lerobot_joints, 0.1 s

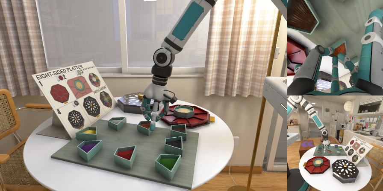R joints -1 30 115 5 24 1, 580 21 809, 18 4 -98, 98 -7 18, 16, tips 0 -16 146, 109 -35 133, 10 13 147, -9 13 147, -111 -36 130. Torso joints 616. Base. Camera 385 729 1138, 30 -91 -30, -95 -30 -2
{"j1.pos": -1.3, "j2.pos": 30.4, "j3.pos": 115.1, "j4.pos": 4.8, "j5.pos": 24.1, "j6.pos": 1.1, "grip.pos": 10, "thumb_x.pos": 0.0, "thumb_y.pos": -16.1, "thumb_z.pos": 146.4, "index_x.pos": 109.2, "index_y.pos": -35.3, "index_z.pos": 132.6, "middle_x.pos": 9.5, "middle_y.pos": 12.7, "middle_z.pos": 146.5, "ring_x.pos": -9.5, "ring_y.pos": 13.2, "ring_z.pos": 146.9, "little_x.pos": -111.4, "little_y.pos": -36.0, "little_z.pos": 130.4, "t1.pos": 616.2, "forward.pos": 0.0, "left.pos": 0.0, "turn_left.pos": 0.0}

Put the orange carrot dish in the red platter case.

{"j1.pos": -1.4, "j2.pos": 31.0, "j3.pos": 115.0, "j4.pos": 4.9, "j5.pos": 23.5, "j6.pos": 1.1, "grip.pos": 10, "thumb_x.pos": 0.0, "thumb_y.pos": -16.5, "thumb_z.pos": 147.0, "index_x.pos": 112.1, "index_y.pos": -36.3, "index_z.pos": 129.6, "middle_x.pos": 9.7, "middle_y.pos": 13.0, "middle_z.pos": 146.7, "ring_x.pos": -9.5, "ring_y.pos": 12.8, "ring_z.pos": 147.3, "little_x.pos": -112.5, "little_y.pos": -36.9, "little_z.pos": 129.3, "t1.pos": 616.2, "forward.pos": 0.0, "left.pos": 0.1, "turn_left.pos": 0.0}
